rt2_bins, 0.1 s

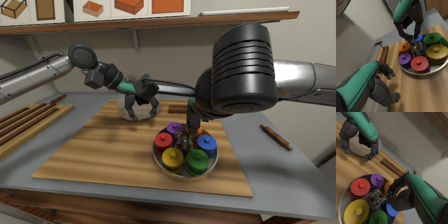R 483 -29 108, 7 1 -100, 100 0 7, 3, tips 15 38 124, 23 58 125, 6 54 125, -10 43 56, -22 42 51. L 554 134 97, 1 -1 -100, -50 87 -1, 45, tips 14 -17 124, 23 -76 125, 6 -76 125, -10 -40 66, -21 -39 59. Base. Camera 249 10 330, 81 10 -58, 10 -99 -4

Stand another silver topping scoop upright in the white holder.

0 129 128 124 128 128 128 255 128 128 128 128 128 128 128 128 128 128 128 128 128 128 128 128 128 128 128 128 128 137 128 128 128 128 128 128 128 128 128 128 128 128 128 128 128 128 128 128
